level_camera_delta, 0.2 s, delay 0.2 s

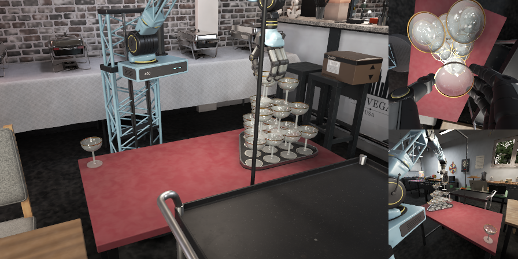R 289 302 1307, 0 100 0, 61 0 -79, 80, tips 0 -50 176, 30 44 179, 0 54 178, -30 44 179. Base. Camera 689, 0 39 92, 100 1 0

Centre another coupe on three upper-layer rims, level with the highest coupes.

R522516515500500500485t500508499i500496500m500495500r500496500 B500500500
